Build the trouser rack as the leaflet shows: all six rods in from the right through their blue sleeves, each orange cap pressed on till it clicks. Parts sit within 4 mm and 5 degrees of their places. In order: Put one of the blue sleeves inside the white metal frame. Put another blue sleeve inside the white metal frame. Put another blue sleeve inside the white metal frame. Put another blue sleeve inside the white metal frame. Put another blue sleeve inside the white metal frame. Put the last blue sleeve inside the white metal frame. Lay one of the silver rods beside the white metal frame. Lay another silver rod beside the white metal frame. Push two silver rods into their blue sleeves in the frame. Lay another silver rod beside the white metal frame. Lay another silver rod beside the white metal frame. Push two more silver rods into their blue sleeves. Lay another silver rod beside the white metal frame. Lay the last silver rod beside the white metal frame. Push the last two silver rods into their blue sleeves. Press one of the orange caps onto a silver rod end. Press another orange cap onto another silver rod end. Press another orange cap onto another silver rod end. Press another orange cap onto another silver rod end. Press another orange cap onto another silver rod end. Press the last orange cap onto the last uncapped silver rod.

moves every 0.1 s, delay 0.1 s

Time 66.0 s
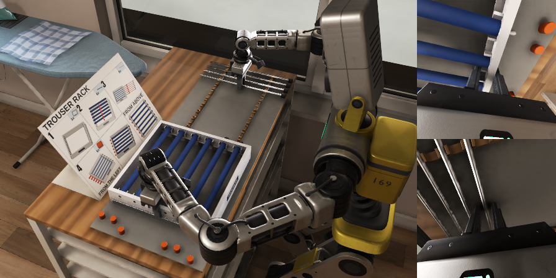C544 R527760594500600500459500409022e597700581 L457754435500600500460500408024e499702377

R501500500500500500478
hold
R500501501
hold
hold
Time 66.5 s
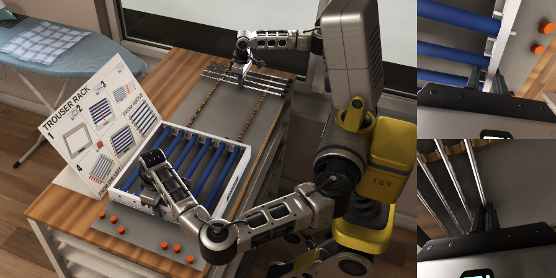C544 R527760594500600500459500409007e598700581 L457754435500600500460500408024e499702377

hold
R500488500e500492501
R500476499500498500500
R498479494500492500500
R496491488500485500500
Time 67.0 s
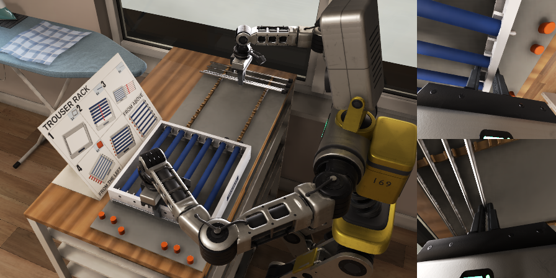C544 R527753593500600500464500407007e598697581 L457754435500600500460500408024e499702377

R494496482500478500500
R494497480499475500500
R494498479499474500500
R494500479500474500500
